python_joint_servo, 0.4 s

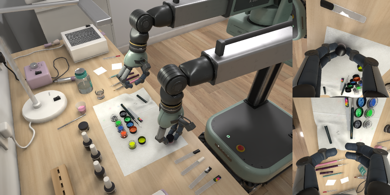R joints 0 93 214 1 -79 -6, 742 -165 77, 24 2 -97, 97 9 24, 17, tips 0 -18 130, 12 16 131, -12 16 130. L joints -8 88 266 0 -88 -159, 729 76 20, 0 0 -100, 97 23 0, 16, tips 0 18 145, 12 -16 146, -12 -15 146. Torso joints 535. Camera 969 418 602, -31 -65 -69, -88 48 -6
right.servo_j([0.001, 1.617, 0.214, 0.025, -1.372, -0.098])
right.gripper.move(0.017)
right.move_thumb(0.000, -0.018, 0.130)
right.move_index(0.012, 0.016, 0.131)
right.move_middle(-0.012, 0.016, 0.130)
left.servo_j([-0.137, 1.541, 0.266, 0.001, -1.537, -2.777])
left.gripper.move(0.016)
left.move_thumb(0.000, 0.018, 0.145)
left.move_index(0.012, -0.016, 0.146)
left.move_middle(-0.012, -0.015, 0.146)
torso.move(0.535)

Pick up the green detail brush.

right.servo_j([0.001, 1.618, 0.215, 0.025, -1.374, -0.098])
right.move_middle(-0.012, 0.016, 0.131)
left.servo_j([-0.136, 1.526, 0.268, 0.005, -1.530, -2.894])
left.gripper.move(0.001)
left.move_thumb(0.000, -0.007, 0.133)
left.move_index(0.012, 0.004, 0.138)
left.move_middle(-0.012, 0.004, 0.138)
